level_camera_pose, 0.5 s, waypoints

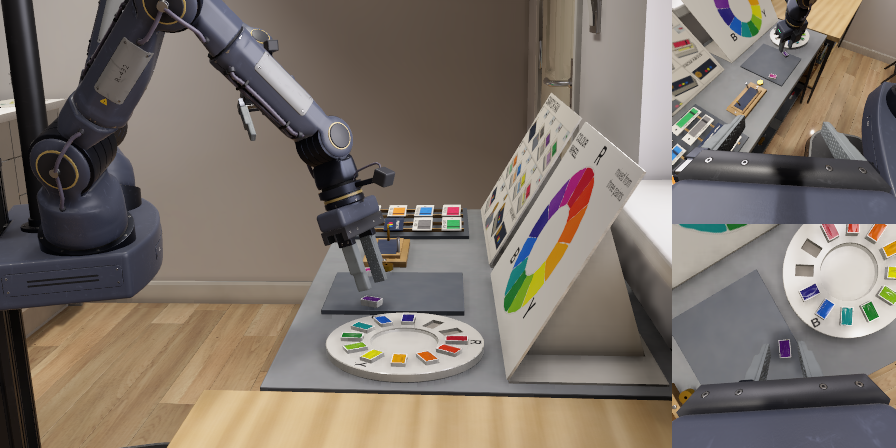R 38 402 1211, 29 94 -18, -53 0 -85, 39. L -116 220 1619, 27 68 -69, -95 5 -32, 110. Camera 453, -1 25 97, 100 4 0
R510600553529594482447500415039 L471555655527568431405505468110

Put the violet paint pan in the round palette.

R509606553529594482447500415031
